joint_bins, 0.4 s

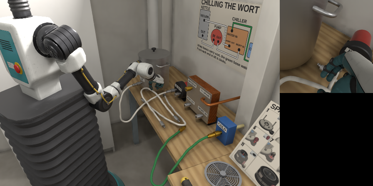R joints 17 -2 88 -3 -64 31, 564 -208 97, 13 28 -95, 91 -42 0, 23, tips 15 29 124, 24 66 125, 6 67 125, -10 40 65, -21 39 59. Torso joints 405. Base. Camera -386 -807 726, 69 52 -51, 58 -82 -5

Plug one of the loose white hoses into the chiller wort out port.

93 151 165 117 153 116 73 128 127 128 128 129 128 128 128 128 128 128 128 128 127 129 128 128 128 128
